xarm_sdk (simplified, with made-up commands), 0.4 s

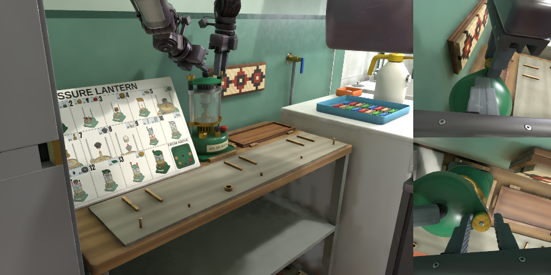R 584 -28 274, 11 4 -99, 35 -94 0, 33. L 586 37 291, 21 -85 -49, -97 -23 0, 0. Base. Camera -243 740 433, 72 -61 -33, -65 -76 0
right.set_servo_cartesian([583.8, -28.4, 273.6, 179.9, -6.9, 20.4])
right.set_gripper_position(253)
left.set_servo_cartesian([586.4, 37.1, 290.6, -179.6, -60.5, -76.8])
left.set_gripper_position(0)
base.move(0.0, 0.0, 0.0)

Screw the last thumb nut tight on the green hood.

right.set_servo_cartesian([583.3, -28.3, 274.2, 180.3, -6.9, 73.1])
left.set_servo_cartesian([585.4, 38.3, 285.9, -180.3, -59.9, -76.2])
base.move(-0.1, 0.1, 0.0)
